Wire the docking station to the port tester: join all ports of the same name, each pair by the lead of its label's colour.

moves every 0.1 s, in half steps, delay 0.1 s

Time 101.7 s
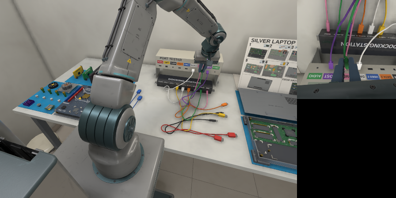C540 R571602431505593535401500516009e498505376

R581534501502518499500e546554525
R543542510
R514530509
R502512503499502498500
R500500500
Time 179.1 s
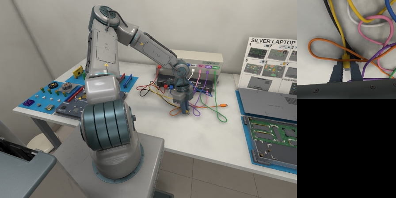C540 R541635385519596481570500571014e455532399

R505494476
R495490464
R480492457e493478488
R472494456e488480487
R473488458500498500500e485476484
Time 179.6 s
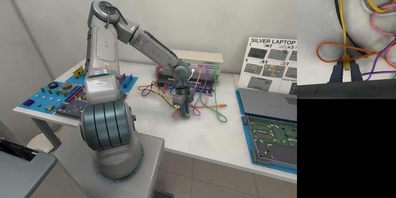C540 R540634379519596481570500572014e456528397

R484458472500490500500e478460474
R491426492500480500500
R485396514500462500500
R469388529498444501500
R439414552497428500500e417426407
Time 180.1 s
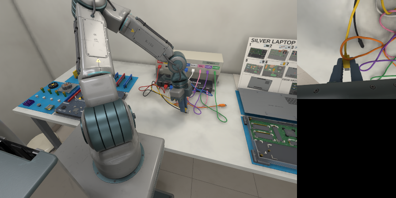C540 R534618375522597486555500584014e449516389

R412452576497420500500e417446410
R408480597499414498500e436458423
R424488608500412500500e474462442
R454490618500414503500e516466468
R479490628500414503500e547472492
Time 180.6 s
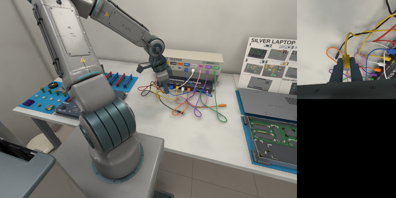C540 R515608396527596503486501599014e433502368

R500490633501414502500e568480511
R511488634501414502500e579488525
R519488638501416502500e583500537
R522490644501418502500e581516547
R521500640501428502500e572534556
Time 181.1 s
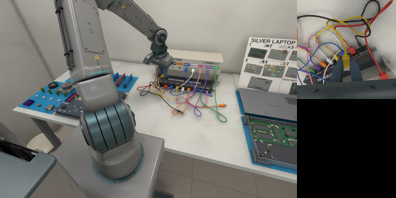C540 R516605430517597519423501563014e448498372

R521510627503440500500e565546559
R517528592503460500500e550546553
R512540556501478502500e536538541
R505532524
R503514508
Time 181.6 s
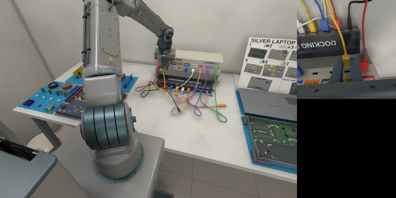C540 R520609454508597524405501530014e462508385

hold
hold
R503500500
R504498502
R506496505
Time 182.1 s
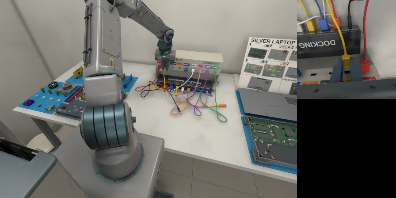C540 R521611455508597525404500529014e463509386

R504498509
R503500510
R503500510
R503500510
R504500512502500499500
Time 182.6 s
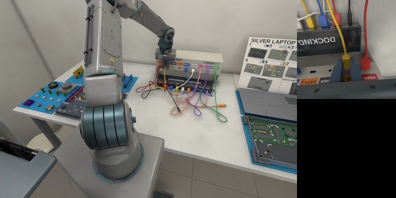C540 R521610457508597524404500529014e464511387

R505500514
R505500514
R505500514
R508500517
R507500520
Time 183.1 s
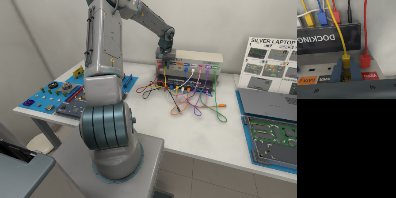C540 R522610458508597524404500529014e464512388

R509500521
R507500520
hold
hold
R503500508
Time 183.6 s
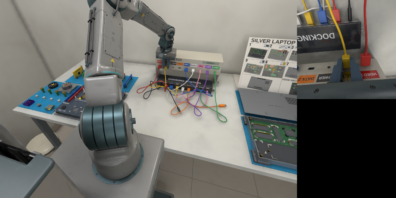C540 R522610459507597523404500529014e465513389

R500500497
R499500496
hold
hold
R500500497498500501510
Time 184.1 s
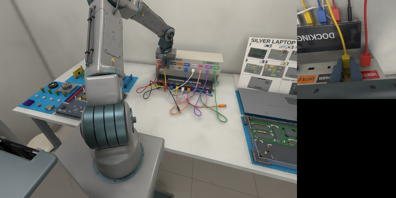C540 R522610459508596525404500529014e465512388

R502498499498500501507
hold
R500494500
R499484496
R500472487502500499509
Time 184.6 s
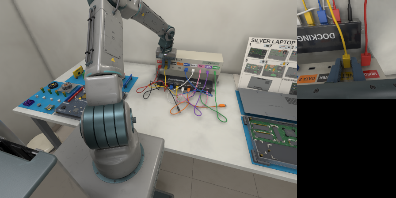C540 R522610459508597525404500529021e465512388

R513462455502506499500
R531458421500512500500e496452458
R563470407500522500500
R590488417498532501500
R610502427498542501500
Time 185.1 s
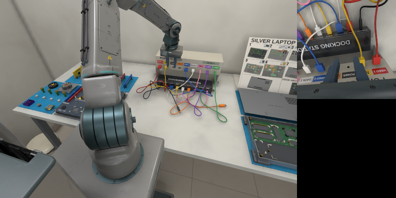C540 R531601444511596525408500539030e465503381

R614504431500546500500e537514512
R610504427500550500500
R609504422500554500500
R610504417500556500500
R608504411500556500500
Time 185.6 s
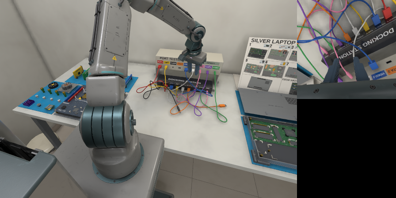C540 R559602425519596518433500574030e475505382

R604504409500554500500e548528517
R603506407500552500500e552532519
R600522409500550500500
R592542416500546500500
R569574435500540500500
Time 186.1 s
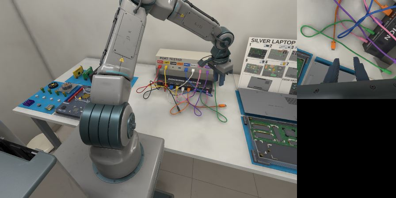C540 R584606402525597508473499596030e488512386

R543596460499532498500
R517594482499522498500e531560527
R505574494500512500500e516546521
R499540498500506500500
hold
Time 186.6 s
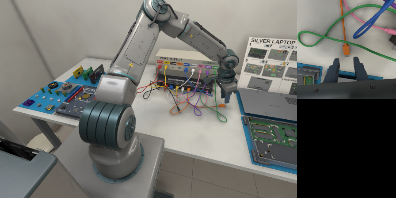C540 R592626395526597502494500600030e500526391

hold
hold
hold
R498516501500496500500
R498532501500494500500
R498540501
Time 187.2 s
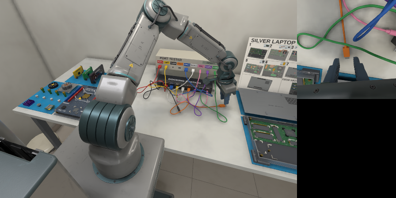C540 R592626395526597502495500600030e500527392

R500534500
R500526500
R500518500
R500510500
hold
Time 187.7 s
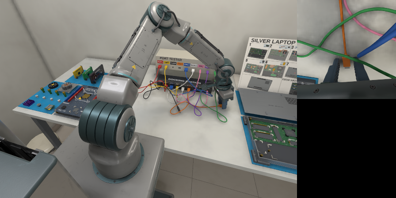C540 R592635395526597502492500600030e503530393

hold
R500504500500500500470
hold
hold
hold
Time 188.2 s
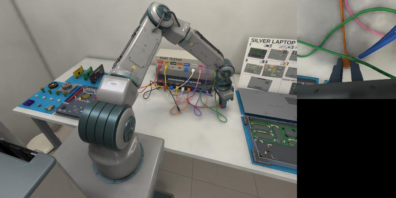C540 R592635395526597502492500600015e503531393

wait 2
R514496502
R527488502
R536482501
R530478500
R520458503502496499500
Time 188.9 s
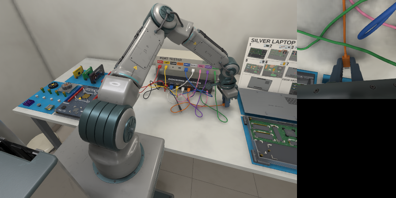C540 R596633395526597502492500600015e506531392

R507430502500490500500e488464487
R496398505500478500500e477444480
R487384512500468500500
R464390532500460500500
R440410550500454500500
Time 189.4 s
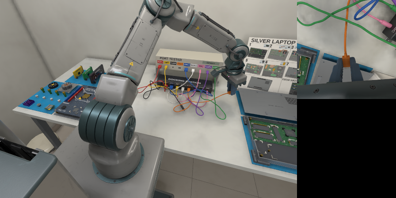C540 R597611397526596507475500597015e503521387

R416444574500450500500
R403474584500448500500e439462489
R398494590500446500500e441474495
R396500589500444500500
R395502587500444500500
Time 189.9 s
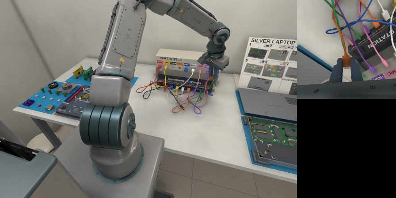C540 R577601414521596516439500580015e488508382

R397500586500446500500
R396502589500450500500
R396504589500454500500e460502507
R407514583500462500500
R422526576500470500500
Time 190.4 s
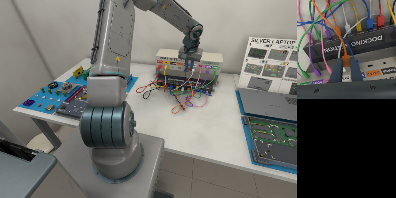C540 R549602438512596524409501541015e478504381

R452538556500480500500
R479542536501488502500
R496530515
R501512504500500500500
hold
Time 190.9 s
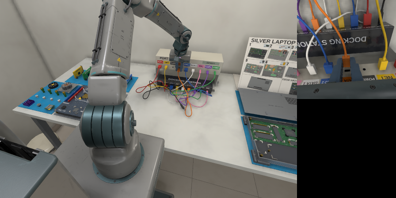C540 R540610449508596526404500529015e476510386

R500498500
hold
hold
R501500502
R503500508
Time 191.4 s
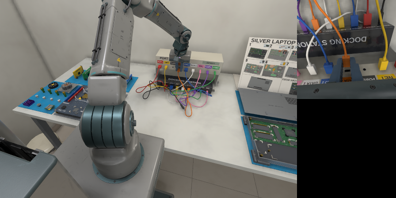C540 R540610449508596525404501529015e476510386

R506500511
R504500512
R503500510
R503500510
R504500512
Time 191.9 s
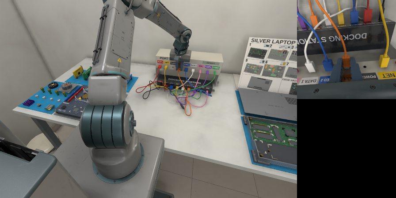C540 R541610451508596525404501529015e476511387

R504500512
R506500515
R506500518
R507500520
R506500518
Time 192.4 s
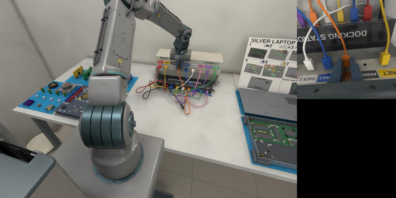C540 R542610453508597524404500529015e477513389

R507500520
hold
hold
R503500508
R500500497
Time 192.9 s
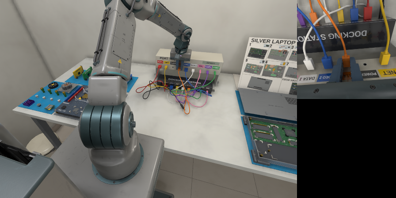C540 R542610453507597523404500529015e478514389

R499500496
hold
hold
R499500498500500500510
R500500500500500500507
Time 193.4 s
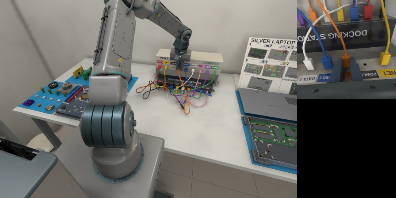C540 R542610453508596525404501529016e477512388

R500498500
R500494500
R500484497e493496498
R498472487500502500500e487486490
R484462449498514501500e469460469
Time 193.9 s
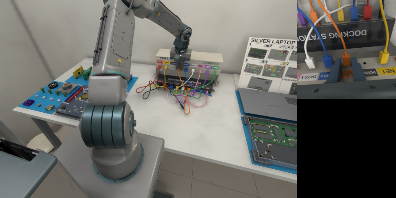C540 R542608452508596525404501529022e477512388

R473458408498532501500e449438449
R466470393497554502500e433446451
R469488403497570502500e427472470
R476504425495580504500
R480506437495582504500
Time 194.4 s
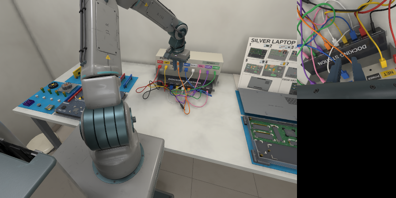C540 R535601431516597519424500564022e464501378

R482504440495582504500
R481504439498580504500e436528511
R479504436498580504500
R476504433498582504500
R475504431498582504500
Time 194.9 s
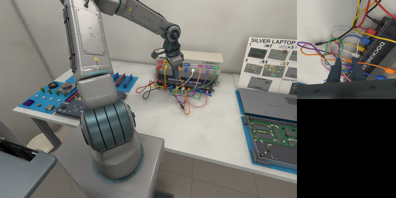C540 R530602416520598504484500599022e448506380

R476506428501580504500
R474506427501580504500e459524506
R472506423501582504500e463526508
R472516423501582504500e467528510
R472530423502580503500e477530513
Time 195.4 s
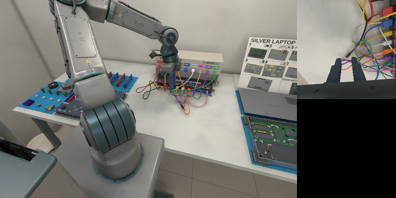C540 R523604397514599491553500585022e437512381

R477562437502580503500e492544529
R485590456502574503500e511558547
R505610484502550503500e535566559
R528606504501524502500e550564560
R550570520500508500500
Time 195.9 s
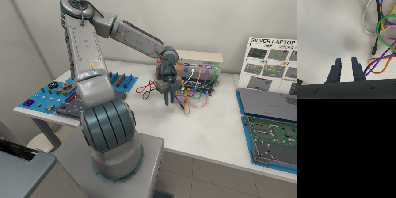C540 R519621386506599487590500544022e437524390

R563528530
R567502532
R562498528
R549500521
R535500516
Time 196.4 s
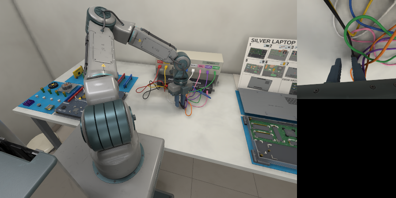C540 R535630393505599487591501541022e452532398

hold
R505498504
R500500500
hold
hold
R488502511512496506496e506484495
